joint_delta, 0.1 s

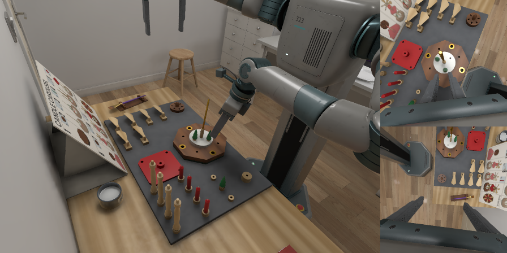R joints 107 60 -83 109 -74 107 -34, 525 -360 344, 0 0 -100, 100 -6 0, 128. L joints 81 30 -89 122 -110 76 35, 521 22 108, 17 -26 -95, -85 -53 -1, 30. Torso joints 752. Base. Camera 952 495 622, -44 -65 -62, -85 52 6

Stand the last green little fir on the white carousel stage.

R499500500501499499501500 L516557508517516521550500 T501 B500500500
